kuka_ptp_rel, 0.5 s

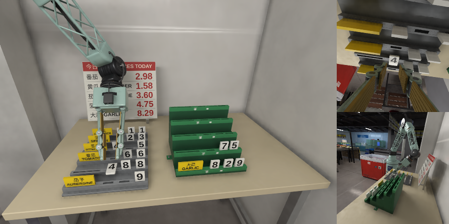R joints -39 43 101 -33 67 -29, 639 282 74, 0 -64 -77, 100 0 0, 39. Torso joints 24. Base. Camera 783 -219 456, 11 90 -41, 99 -12 1

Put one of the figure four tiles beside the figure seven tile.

PTP_REL {A1 0.10, A2 0.35, A3 -0.05, A4 -0.13, A5 -0.29, A6 0.13}
